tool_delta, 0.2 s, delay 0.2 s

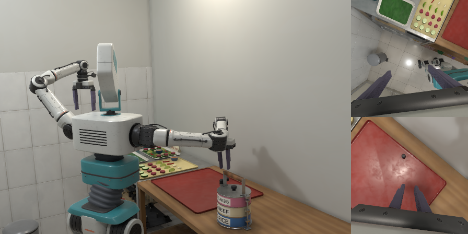R 260 608 1849, 8 99 9, 85 -3 -52, 33. L -560 283 2067, 0 100 0, 87 0 -49, 128. Base. Camera 1568, -1 17 99, 100 3 0

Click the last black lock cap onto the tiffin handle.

R569473541496504535500 L500500500 B500500500
